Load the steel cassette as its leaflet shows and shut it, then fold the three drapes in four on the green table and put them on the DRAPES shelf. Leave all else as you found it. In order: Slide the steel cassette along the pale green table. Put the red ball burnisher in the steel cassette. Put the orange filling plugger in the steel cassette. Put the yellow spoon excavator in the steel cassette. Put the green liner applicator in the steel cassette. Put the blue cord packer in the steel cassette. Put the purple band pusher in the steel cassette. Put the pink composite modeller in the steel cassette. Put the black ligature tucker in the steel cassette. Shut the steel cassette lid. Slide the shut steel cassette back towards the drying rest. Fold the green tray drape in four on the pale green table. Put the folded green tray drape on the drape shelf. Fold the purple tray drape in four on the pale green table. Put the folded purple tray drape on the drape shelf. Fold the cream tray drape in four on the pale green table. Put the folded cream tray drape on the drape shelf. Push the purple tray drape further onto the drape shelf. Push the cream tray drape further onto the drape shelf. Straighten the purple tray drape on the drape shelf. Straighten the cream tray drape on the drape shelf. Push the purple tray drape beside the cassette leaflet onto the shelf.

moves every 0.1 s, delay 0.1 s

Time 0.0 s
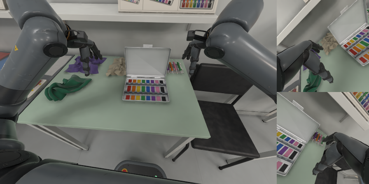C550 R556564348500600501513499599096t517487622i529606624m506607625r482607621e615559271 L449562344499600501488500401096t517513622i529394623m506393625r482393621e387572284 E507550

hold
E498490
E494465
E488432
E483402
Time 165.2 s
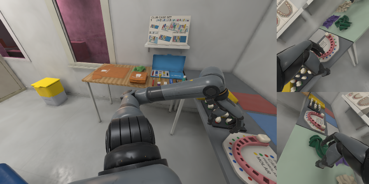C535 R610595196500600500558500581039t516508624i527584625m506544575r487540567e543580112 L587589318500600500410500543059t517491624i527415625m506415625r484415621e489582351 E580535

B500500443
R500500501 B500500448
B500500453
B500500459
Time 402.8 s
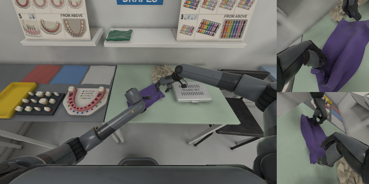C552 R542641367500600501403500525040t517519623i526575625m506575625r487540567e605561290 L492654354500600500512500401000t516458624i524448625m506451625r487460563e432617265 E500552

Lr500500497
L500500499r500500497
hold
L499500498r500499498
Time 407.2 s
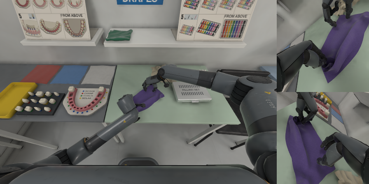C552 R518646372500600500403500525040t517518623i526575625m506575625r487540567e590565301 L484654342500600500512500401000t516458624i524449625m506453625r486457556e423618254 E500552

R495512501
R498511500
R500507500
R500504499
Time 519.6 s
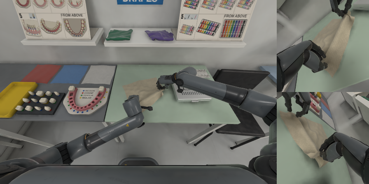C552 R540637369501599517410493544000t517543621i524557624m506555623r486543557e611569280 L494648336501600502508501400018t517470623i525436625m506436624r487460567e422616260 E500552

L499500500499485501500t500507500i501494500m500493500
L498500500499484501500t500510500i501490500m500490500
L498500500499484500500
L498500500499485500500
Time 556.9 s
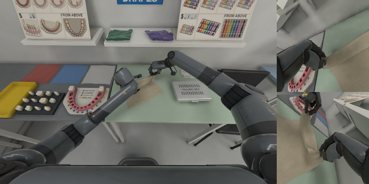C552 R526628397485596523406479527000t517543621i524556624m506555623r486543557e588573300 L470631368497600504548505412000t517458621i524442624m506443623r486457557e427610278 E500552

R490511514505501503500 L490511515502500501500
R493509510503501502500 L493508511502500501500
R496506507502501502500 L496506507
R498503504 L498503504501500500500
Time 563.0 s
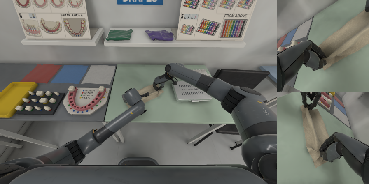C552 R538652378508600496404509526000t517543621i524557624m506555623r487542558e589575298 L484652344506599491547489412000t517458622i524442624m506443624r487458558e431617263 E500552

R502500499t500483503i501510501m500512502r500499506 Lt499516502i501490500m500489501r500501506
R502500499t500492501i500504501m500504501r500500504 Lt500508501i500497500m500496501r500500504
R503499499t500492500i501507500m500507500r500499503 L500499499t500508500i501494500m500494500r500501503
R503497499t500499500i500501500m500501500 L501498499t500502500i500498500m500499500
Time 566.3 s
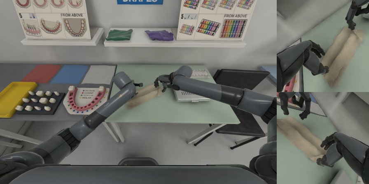C552 R537636368496600498443499582044t517517624i526577625m506577625r487540567e610568282 L487637359510599489498489401043t516483623i526423624m506423625r487460567e424611274 E500552

R496498492501518503500 L504499511501512497500
R494500492501517502500 L504500510501512498500
R492501493501517502500 L505501510501512498500
R491501493501517503500 L506502510500512497500
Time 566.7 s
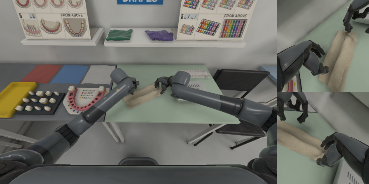C552 R536636365492600501467496594045t517516624i526577625m506577625r487540567e611575277 L489637364512599488479491403044t516483623i526423624m506422625r487460567e423608277 E500552

R491502493500518503500 L506502509500513497500
R491502493500518502500e492516499 L506501509501513498500
R490502493501517502500 L507502509501512497500
R490501493501517502500 L507502509501512497500
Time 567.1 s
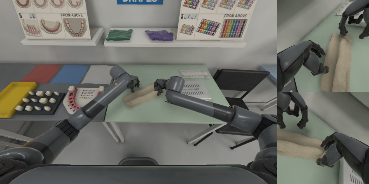C552 R532636362488599505493494600045t517516624i526577625m506577625r487540567e608583275 L491638368512598486460492409044t516483623i526423624m506422625r487460567e423605281 E500552

R491501492501517502500 L507502509501512497500
R491501493501517502500 L507502509501512498500
R491502493501518502500 L507502509500512498500
R491502493501518502500 L507502509500512497500
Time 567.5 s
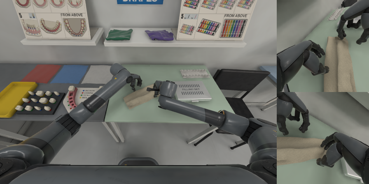C552 R528637359486599510520493598045t517516624i526577625m506577625r487540567e603590274 L495639372514598485444495417044t516483623i526423624m506422625r487460567e424602286 E500552

R491502493501517502500 L506502509501512497500
R490502493501517502500e482512504 L506502509501512497500
R490502493500517502500 L507503508501512498500
R490504496500517502500 L507504506501512498500
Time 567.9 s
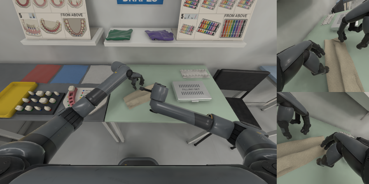C552 R524638356486598515545493589045t517516624i526577625m506577625r487540567e595597275 L498640376514597483429498429044t516483623i526423624m506422625r487460567e428598292 E500552

R490507499501517502500 L506506504500513497500
R489511503501517502500 L506508502500513497500
R488512505501517502500 L506510500501512498500
R490511505501515502500 L505509499501510498500
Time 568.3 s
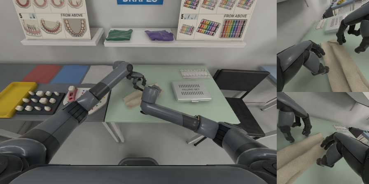C552 R519641355487597519567494574045t517516624i526577625m506577625r487540567e584604277 L501643378515597480417501444044t516483623i526423624m506422625r487460567e433594296 E500552

R492509504501512502500 L504507499500508498500
R494506503501509501500 L503505499500506499500
R495504502500506501500e491501505 L503504499501505500500
R497503501500503501500
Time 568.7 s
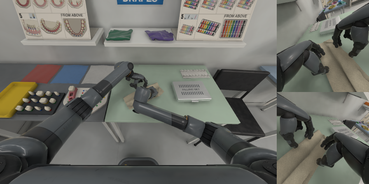C552 R516645357488597523580496560045t517516624i526577625m506577625r487540567e575607278 L503646377514597479411504455044t516483623i526423624m506422625r487460567e437592299 E500552

R500501500500501500500
hold
hold
R499505500 L500505502499500499500
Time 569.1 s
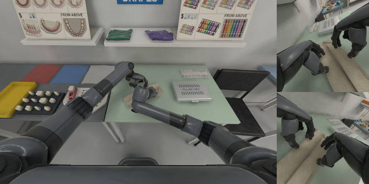C552 R515645358488597523582496557045t517516624i526577625m506577625r487540567e574607279 L503647377514597479409504458044t516483623i526423624m506422625r487460567e437592299 E500552

R499511501 L501511503
R499513501 L503513504
R499512501 L503512503
R499507500 L501507501500500500500
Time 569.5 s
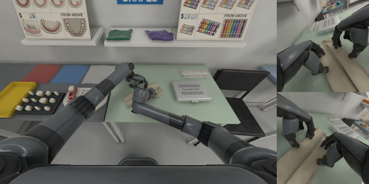C552 R515649358489597523582496557045t517516624i526577625m506577625r487540567e573607279 L503650378515596478409504458044t516483623i526423624m506422625r487460567e441590300 E500552

L500502500
R500500500
hold
hold
hold
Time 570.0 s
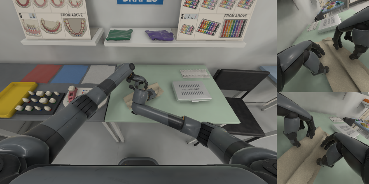C552 R515651358488597523582496557045t517516624i526577625m506577625r487540567e573608279 L504652379515596478409504458044t516483623i526423624m506422625r487460567e443590301 E500552

R500500500
R500502500 L500502499
R499503500 L500503499
R499503500 L501504499
R500503501 L501503499
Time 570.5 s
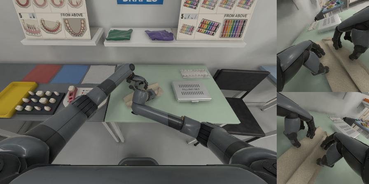C552 R514652358488597523582496557045t517516624i526577625m506577625r487540567e572608279 L504653378515596478409504458044t516483623i526423624m506422625r487460567e443590300 E500552

R500503501 L501503499
R499503501 L501503499
R499503500 L501503499
R500503500 L500503499
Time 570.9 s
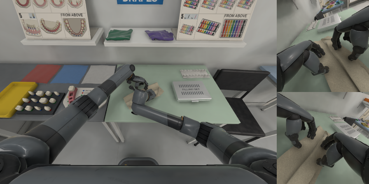C552 R514653359488597523582496557045t517516624i526577625m506577624r487540567e572608279 L504654378515596478409504458044t516483623i526423624m506422624r487460567e443590300 E500552

hold
Lt501501500
hold
L500502500t501501501
hold
R500503500500500500500 L500503500
R500503500500500499500m500501501 Lt500501500
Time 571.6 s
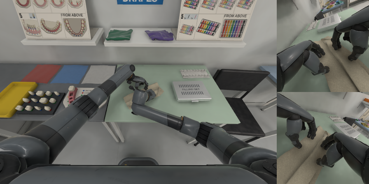C552 R514653359489597524582496557045t517516623i526577625m506577624r487540567e572608279 L504654378515597478409504458044t517484624i526423624m506423624r487460567e443590301 E500552

R499503500500500499500 L500504499
R499504501501500499500t500501500i500499500m500500501 Lt499499500m500501501
Rt500505500i500498500m500498500 Lt500495499i500501500m500501500
R500504500500500499500t501512499i500494500m500494499r500500497 L500505499t501488498i500505500m500505499r500500498
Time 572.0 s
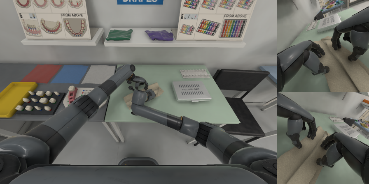C552 R514653359490596525582494557045t517516623i526577625m506578625r487540567e571608279 L504655378515597479409504458044t517484624i526423624m506423624r487460567e444590301 E500552

Rt502519497i499491499m500491498 Lt501482496i499508499m500508498r500500497
Rt501518496i499491498m500490497r500500497 L499504500500500499500t501483497i499508499m500509498
R500504501500500499500t501514496i499492498m500491498r500500497 L499504500t501488498i499507499m500508499r500500497
Rt500505499m500495500r500500497 Lt500493499i500506500m500506500r500500497
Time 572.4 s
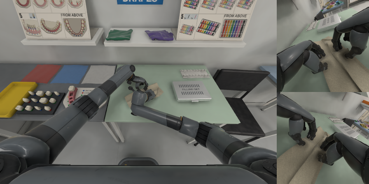C552 R514654359491596525582493557020t518532621i526569624m506570623r487540564e571608279 L504655378516597479410505458022t518468621i526430623m506429622r487460564e443591300 E500552

Rt499498501i500499500m500498501r500500497 L499503499t500498500r500500497
Rt499494503i500501501m500501502r500500497 Lt499502501i500501500m500502501r500500497
Rt499494502 Lt499505502m500501502r500500497
Rt500495502i500501501r500501498 Lt499506502i500499501m500500502
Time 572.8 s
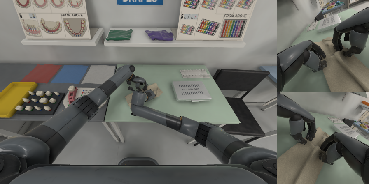C552 R514654359492596525582492557014t518535621i525565623m506565622r487540560e571608279 L504655378516597479410506458011t518463620i525436623m506435622r487460561e443591300 E500552

Rr500501500 Li500499501r500499499
R500503500t500497501r500501502 Lt500503501r500498500
Rr500500503 Lt500502501r500499502
Rm500501501 Lt500502501
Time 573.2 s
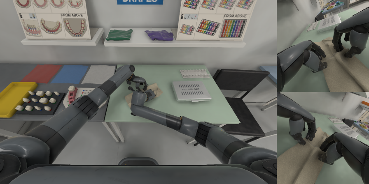C552 R514654359492596525582492557018t518532622i525566624m506565623r487541559e571608279 L505655378516597480410506458016t517468622i525434624m506435623r487459559e443591300 E500552

R500504500500500499500t499497501r500499502 L499505499499500500500t500503501m500499501r500501503
Rt499496501r500499505 L499505499500500499500t500504501r500501505
R499505500500500499500t499501500 Lt500505501r500501505
R499505500501500498500t500506499i500497500m500498500r500500501 L499505499500500499500t499503501i500501500m500500501r500500505
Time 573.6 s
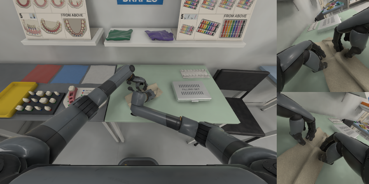C552 R514654359492596526582491557018t518531623i525566624m506565623r487540563e571608280 L505655379517597480410507458017t517468623i525434624m506435623r487459562e443591300 E500552

Rt501512497i500494499m500495499r500500497 Lt499500500m500499501r500500502
Rt501514496i499493498m500493498 L499506499500500499500t500493498i500504499m500502499r500500499
R500504501500500499500t501511496i499494498m500494498r500500497 L499506499t501486496i499507498m500506498r500500497
Rt500508497i500495499m500494499r500500497 L499505499500500499500t501486496
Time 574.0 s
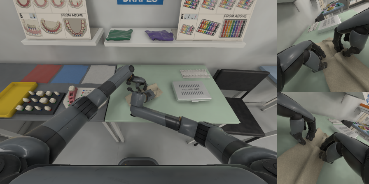C552 R514654359494596527582489557006t518540621i525562623m506563623r487540563e570608280 L505655378518596481410509458015t517467622i525436624m506435623r487460566e443592300 E500552

R500504500500500499500 Li500504499m500505499r500500497
Rr500500497 L498504500500500499500t500494498i500504499m500504499r500500497
R500505500500500499500t500506498i500495498m500496499 Lt500494498m500504499
Rt500507498i500494498r500501498 L499505500m500504500r500500497
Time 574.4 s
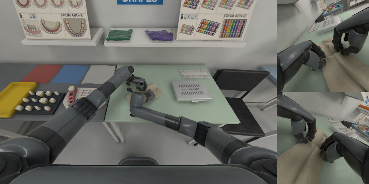C552 R514654359496596528581487557001t518543620i525561623m506560622r487540560e570608280 L505655378520596482410511458000t518457620i525440623m506440622r487460562e442592299 E500552

Li500504499m500504500
Rr500501499 Lr500499497
Rr500501499 Lt500493498i500505499
Rr500501499 Lm500504499r500499498
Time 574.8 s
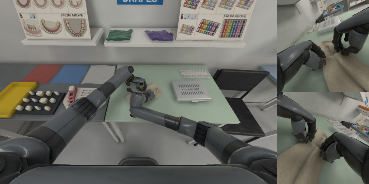C552 R514654360496596528581486557000t518543620i525561623m506560622r487541558e569608280 L505655378520596482410511458000t518457620i525441623m506441622r487459559e442592299 E500552

Rm500496499r500501499 L498505499r500499498
R501503501r500501499 L498503499t501492497i500506498m500505499
R501501501 L499501500r500499499
R501499501 L499499501
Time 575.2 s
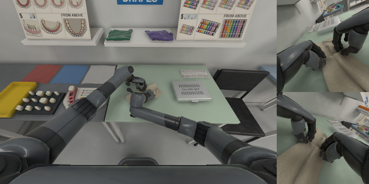C552 R514654360496596528581487557000t518543620i525561623m506559622r486542557e570608280 L505655378520596482410511458000t518456620i525441623m506442622r487458557e442593299 E500552

R501497500m500496499 L499496500
R500494500t500505498i500495499 L500493500t500494498i500505499
R500491500t499500500i500497500m500499500 L500490500t500499500i500502500m500500501
R500490500t499498501i500498500m500500501 L500489500t500501501i500501500m500499501
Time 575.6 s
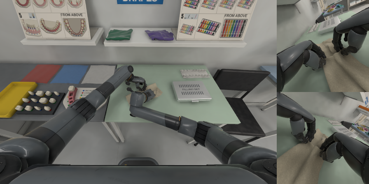C552 R514653359496596528581487557000t518543620i525560623m506559623r486543556e570608279 L504654377520596481410510458000t518456620i525441623m506443622r486457556e441593298 E500552

R500490500 L500489499i500502500
R500489500t500500501 L500488500
R500488500t500501500i500499500m500499500 L499488500t500499500m500501500
R500492500t500502500 L500491500i500502500
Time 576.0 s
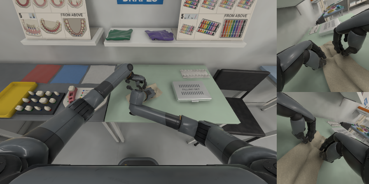C552 R514648359496596528581487557001t517541621i525559623m506559624r486543556e570607280 L504649378520596481410510458000t518458622i524442624m506443623r486457556e439593298 E500552

Ri500498500
Rm500499500 Lt500498500m500501500
Rt500502500 Lt500497499i500502499
Rm500498499 Lm500502500
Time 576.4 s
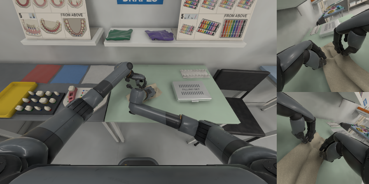C552 R514646359496596528581487557000t517542622i525558624m506558624r486543556e570607280 L504646378520596481410510458000t518458622i524443624m506443623r486457556e438593298 E500552

Ri500498499 Li500503499
Rt500503499
Ri500497500
Rm500499500
R500503500 L500503500
R500506500i500497499m500498500 L500508500
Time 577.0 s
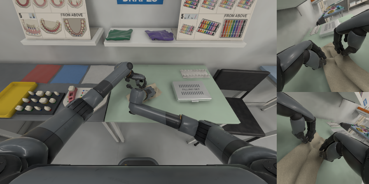C552 R514646359496596528581487557000t517542622i524557624m506557623r486543556e570607280 L504647378520596481410510458000t517458622i524443624m506444624r486457556e438593298 E500552

R500508500t501504499 L500511500
R500509500 L500510500
R500507500t501502499i500498499m500499500r500500501 L500507500t500498500i500501500m500500499r500500501
R500503500500500501500t500499500i500499500m500500501r500499505 L500504500499500501500t500502501m500499500r500501505
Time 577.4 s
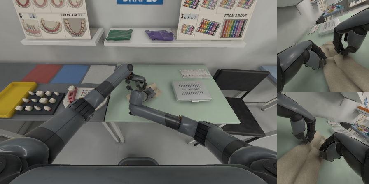C552 R514650359496596527581487557000t517542622i524557624m506556623r486543556e570608280 L504651378520596481410510458000t517458622i524443624m506444624r486457556e439593298 E500552

R501500500499501502500t500490501i500505500m500506501r500498509e503498501 L500501500499500502500t499510502i501494501m500493501r500500507
R501499500499501503500t500487502i501509501m500509501 L500499500499500502500t499514501i501491500m500491501r500502508
R500499500499500502500t500490501i501506500m500506500r500499506 L500499500499500502500t500510501i501494500m500494501r500502506
R500499500499500501500t500493500i500505500m500505500 L500499500t500507500i500496500m500496500
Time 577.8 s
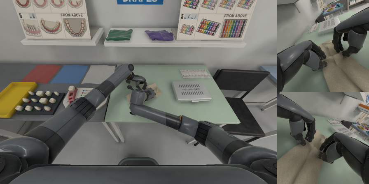C552 R514650359493596527582490556014t517532624i525563625m506563625r487541565e570607280 L504651378517596480410507458014t517468624i525437624m506437624r487459564e440592299 E500552

R500498500499500501500t500496500i500503500m500503500 L500499500499500501500i500498500m500497500
R500499500499500502500t500495500i500505500m500505500 Lt500505500i500496500m500495500
Rt500495500m500504500 L501500500500500501500t500505500i500496500m500495500
R500501500t500491500i501508500m500509500 Lt500509500i501491500m500491500
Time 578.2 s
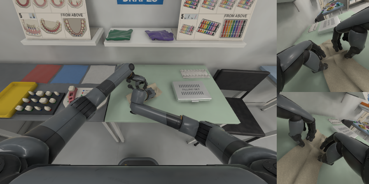C552 R514650359491596525582493556025t517526624i525568624m506567625r487540567e571607280 L504651378516596479409506458024t517473624i525433624m506433624r487460566e441591299 E500552

R500501500t500489500i501511500m500511500 L500500500t500511500i501489500m500489500
Ri501509500
hold
Li500498500
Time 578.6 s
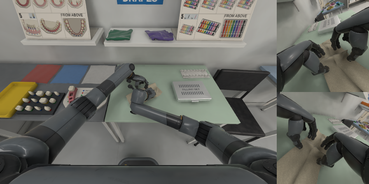C552 R514650359491596525582493556046t517516624i526578625m506578625r487540567e571608279 L504651378516597479409505458045t517484624i526422624m506422624r487460566e441591299 E500552

Lt500501500
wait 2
R500502499 L500502500
R501505499 L499506501500499501500
R501507500499499500500 L500508501
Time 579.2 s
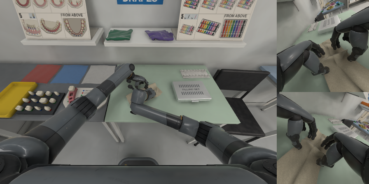C552 R514651359491596525582493556048t517515624i526579625m506579625r487540567e571608279 L504652378515596479410505458048t517485624i526421624m506421624r487460566e442591300 E500552

R500507500 L501507501500500501500
R499506500 L501506500
R499505500 L501505499
R500504501 L500505498
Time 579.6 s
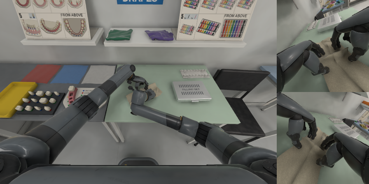C552 R514653359491597524582493557047t517515623i526579625m506579625r487540567e571608279 L504655378514597479410504457048t517486624i526421624m506421624r487460566e443591300 E500552

R500504501t500499500
hold
R500505501
Lm500500501
Rt500498501
Lt501501500
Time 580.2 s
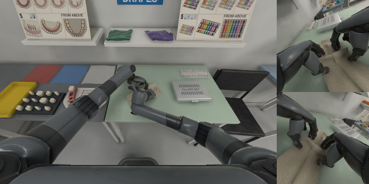C552 R514653360490597524582494557047t517515623i526579625m506579625r487540567e570608280 L504655379514597479410504457048t516485623i526421624m506421624r487460566e444591301 E500552

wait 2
Rt500499500
R500504501500501500500t501507499i500496500m500496499r500500499 L500506499t500492500i500504500m500503500r500500499
Rt501514498i499493500m500493499r500500497 Lt501485498i499507499m500507498r500500497
R501504501t501519497i499491499m500491498 L499505499499500499500t501480497i499509499m500509498
R501504501500500499500t501517497i499491499m500491499r500500497 L499505499t501483497i499508499m500509498r500500497
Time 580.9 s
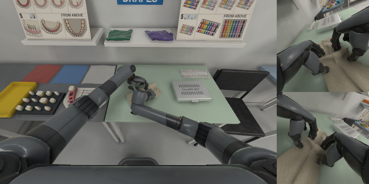C552 R514654360490596524582494557039t517520623i526576625m506576624r487541566e570608279 L505655379514597480410504457040t517481623i526424624m506424624r487460565e444591301 E500552

Rt501512497i499492499m500492499r500500497 L499504499500500499500t500488497i499507499m500508499r500500497
R500503500500500499500t500507498i500494499m500493500r500500497 L499504499t500492499i499507500m500507500r500500497
Rt500502500r500500497 Lt500496500i500505500r500500497
R499504500500500499500t499497502i500499500m500499501r500500497 L499504499500500500500t500501501i500502500m500502501r500500497
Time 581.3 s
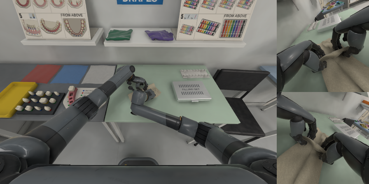C552 R514654360491596525582493557011t518538620i525566623m506566622r487541562e570608279 L505655378516597480410506457012t518463620i525434623m506434622r487460561e443591300 E500552

Rt499495503i500500501 Lt499504502m500501502
Rt499494502i500501501m500501502r500501498 Lt499505502i500500501r500499498
L498504500499500500500t499505502i500499501m500499502r500498499
R500504500r500501501 Lm500499502r500498501
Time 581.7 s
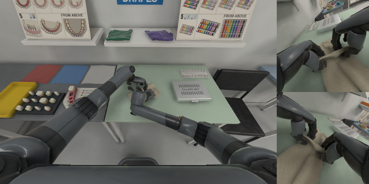C552 R514654360492596525582492557012t518536621i525565624m506564622r487541559e570608280 L505655378517597481410507458011t518464622i525436623m506437622r487460558e443592300 E500552

Rt499496501r500500503 Lt500504501r500500502
Rt500496501 Lr500501503
Rt500499501i500499500m500500501r500499503 Lt500501500i500502500m500501501r500501503
R500505500500500499500t500504499i500497499m500498500r500500501 L498505499500500500500t500495499i500504499m500503500
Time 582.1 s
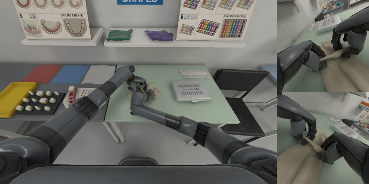C552 R514654360492596525582492557015t517534622i525565624m506564623r487541561e570608280 L505655378517597480410507458013t518466622i525435624m506437623r487459560e443592300 E500552

Rt501509497i500494498m500495499r500500499 L498505499500500499500t501490497i499507498m500505499r500499499
R500504500500500499500t501510497i500494499r500500497 L498505500500500499500t501490497m500505499r500500497
R500504500501500498500r500500497 L498505500500500499500t500492498i500504499m500504499r500500497
Rm500498500r500501497 L498505500500500499500m500503500r500499497
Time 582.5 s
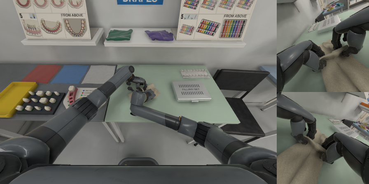C552 R514654360494596526582490557005t518540620i525561623m506561622r487541560e570608280 L505655378518597481410509458002t518460620i525441623m506441622r487459560e443592299 E500552

R499504500500500499500t500505499i500496499m500497500 L498504499500499499500i500503500
Rr500501498 Lt500495498i500504499m500504499
Ri500496499r500501499 L499505500t500494498i500505499m500504499r500499499
Rt500505498i500495499m500497500
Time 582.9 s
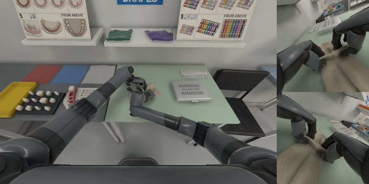C552 R514654360496596527582488556003t518541621i525561623m506559622r487542557e569608280 L505655378520596482410511457001t518459621i525441623m506442622r487458557e442593298 E500552

Rt500506498
Rm500497500 L498505500m500504499
Ri500495499
R500503501m500496500
R500502500i500494498 L498503500
R500500500t500507498 L498500500
R500498500 L498498500t500493498
